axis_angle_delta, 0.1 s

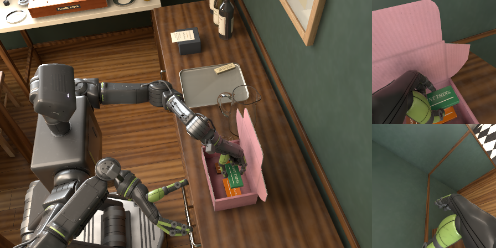R 388 -368 395, 100 -3 -9, -5 -94 -33, 96, tips 15 -12 123, 21 106 124, 4 106 125, -13 107 122, -28 104 102. L 576 -153 130, 2 -43 -90, -100 -4 -1, 26, tips 16 -17 124, 15 -72 126, 6 -44 66, -10 -42 58, -21 -41 53. Base. Camera 384 -753 1243, 4 60 -80, 99 -14 -6

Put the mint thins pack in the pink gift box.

right position: 0.0 0.0 0.0; rotation: -0.78 -0.62 -0.03 0.1
left position: 0.1 0.1 -3.4; rotation: -0.95 -0.30 0.09 0.1; gripper: 1.1; thumb: 0.0 -0.7 -0.1; index: 0.0 0.6 -0.1; middle: 0.0 0.0 0.0; ring: 0.0 0.0 0.0; little: 0.0 0.0 0.0
base: 0.0 0.0 0.0
